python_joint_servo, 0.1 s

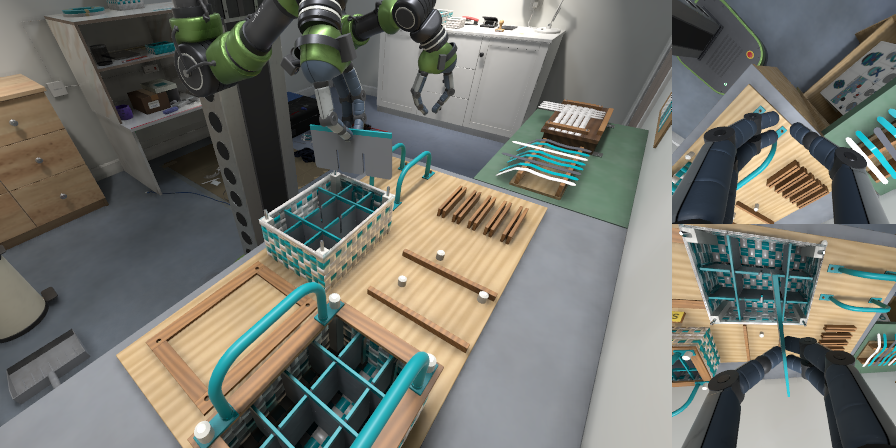R joints -7 -5 132 -35 -106 -103, 452 -217 1055, 26 15 -95, -18 98 11, 0, tips 0 -8 144, 12 7 146, -12 7 146. L joints -15 -15 124 -32 -85 -128, 403 196 960, 0 0 -100, 75 66 0, 12, tips 0 15 145, 12 -14 147, -12 -14 146. Torso joints 736. Base. Camera 758 -616 1273, -50 59 -64, 77 63 -3
right.servo_j([-0.130, -0.086, 2.298, -0.608, -1.855, -1.793])
right.gripper.move(0.000)
right.move_thumb(0.000, -0.008, 0.144)
right.move_index(0.012, 0.007, 0.146)
right.move_middle(-0.012, 0.007, 0.146)
left.servo_j([-0.258, -0.254, 2.163, -0.563, -1.486, -2.241])
left.gripper.move(0.012)
left.move_thumb(0.000, 0.015, 0.145)
left.move_index(0.012, -0.014, 0.147)
left.move_middle(-0.012, -0.014, 0.146)
torso.move(0.736)
base.move(0.000, 0.000, 0.000)

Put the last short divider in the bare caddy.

right.servo_j([-0.082, -0.185, 2.291, -0.625, -1.812, -1.654])
right.move_thumb(0.000, 0.005, 0.138)
right.move_index(0.012, -0.004, 0.141)
right.move_middle(-0.012, -0.004, 0.141)
left.move_middle(-0.012, -0.014, 0.147)
